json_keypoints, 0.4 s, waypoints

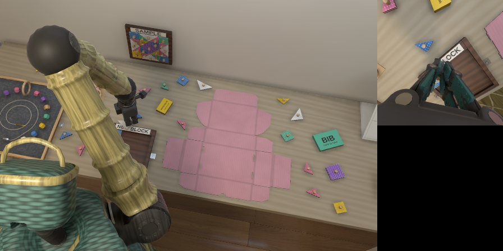R 538 -276 887, 1 0 -100, -100 -4 -1, 10. Base. Camera -234 -212 2251, 44 -18 -88, -33 -94 3
{"arm": {"points": [537.2, -275.4, 1006.8, 553.2, -275.2, 886.9, 522.9, -276.3, 886.7]}, "base": [0.0, 0.0, 0.000]}

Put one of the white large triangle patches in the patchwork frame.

{"arm": {"points": [502.7, -278.2, 969.8, 515.0, -280.8, 849.7, 488.6, -276.3, 849.9]}, "base": [0.2, 0.0, 0.000]}
